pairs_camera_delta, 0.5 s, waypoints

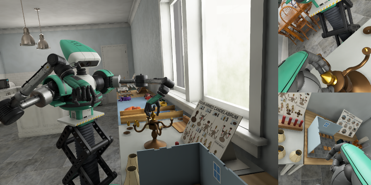R -231 54 764, 8 98 16, 92 -1 -39, 40, tips 15 9 117, 15 85 118, 6 43 74, -10 40 66, -22 39 59. L 90 139 1142, 9 98 16, 100 -9 1, 36, tips 15 -21 125, 24 -72 125, 6 -72 125, -10 -41 65, -22 -40 57. Base. Camera 538, -8 -98 -16

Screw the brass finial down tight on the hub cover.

R: position x=+0 y=+0 z=+1 rotation rx=-0.1 ry=+0.0 rz=+0.0 grip=+1 thumb thumb_x=+0 thumb_y=+0 thumb_z=+0 index index_x=+0 index_y=-1 index_z=+0 middle middle_x=+0 middle_y=+1 middle_z=+0 ring ring_x=+0 ring_y=+0 ring_z=+0 little little_x=+0 little_y=+0 little_z=+0 | L: position x=+0 y=+0 z=+1 rotation rx=-4.1 ry=-46.3 rz=-7.1 grip=-28 thumb thumb_x=+0 thumb_y=-11 thumb_z=-1 index index_x=+0 index_y=+10 index_z=+0 middle middle_x=+0 middle_y=+9 middle_z=+0 ring ring_x=+0 ring_y=+0 ring_z=+1 little little_x=+0 little_y=+0 little_z=+2 | base forward=+0 left=+0 turn_left=+0.0
